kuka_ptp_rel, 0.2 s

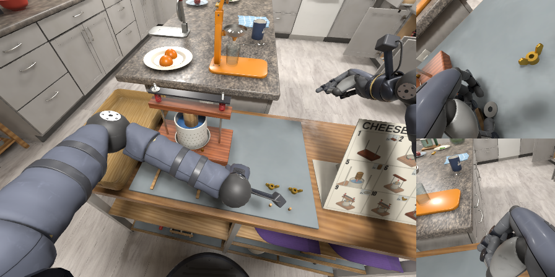R joints 30 49 -5 110 52 -74 68, 598 -321 269, 36 59 -72, 85 -52 0, 0, tips 21 44 80, 17 47 124, 6 43 75, -10 40 66, -22 39 60. L joints 74 5 -110 111 30 -84 103, 390 -92 22, 0 0 -100, -97 26 0, 22, tips 17 -21 106, 17 -73 107, 6 -44 74, -10 -40 66, -21 -39 59. Torso joints 692. Base. Head 2 51. Camera 127 3 598, 63 2 -77, 4 -100 0

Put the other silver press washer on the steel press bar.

L: PTP_REL {A1 -1.11, A2 -0.15, A3 -0.76, A4 -1.17, A5 -1.23, A6 0.79, A7 0.09}
L: GRIP(21.5)
L: SET_middle({middle_x 0.0, middle_y 0.0, middle_z 1.1})
L: SET_ring({ring_x 0.0, ring_y 0.0, ring_z -0.4})
L: SET_little({little_x -0.2, little_y -0.8, little_z 0.6})
